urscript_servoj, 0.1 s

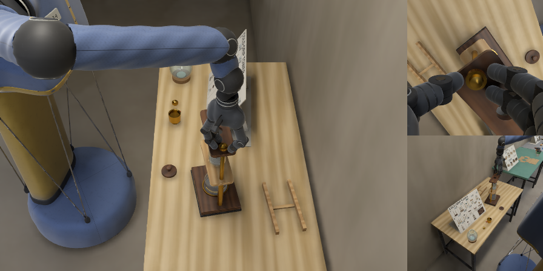R joints 126 38 -133 102 -65 23 -14, 785 -303 361, -1 1 -100, -96 30 1, 28, tips 0 -26 177, 15 24 178, -15 25 178. Torso joints 732. Base. Camera 924 -1182 1421, -15 64 -75, 97 23 1
servoj([2.1912, 0.6584, -2.3213, 1.7745, -1.1429, 0.4091, -0.2516])
rq_move(208)
set_thumb([0.000, -0.026, 0.177])
set_index([0.015, 0.024, 0.178])
set_middle([-0.015, 0.025, 0.178])
set_torso([0.732])
set_base([0.000, 0.000, 0.0000])

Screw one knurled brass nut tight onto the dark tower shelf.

servoj([2.2176, 0.6418, -2.3650, 1.7847, -1.0996, 0.4165, -0.6575])
rq_move(209)
set_middle([-0.015, 0.024, 0.178])
set_base([0.000, 0.000, -0.0001])
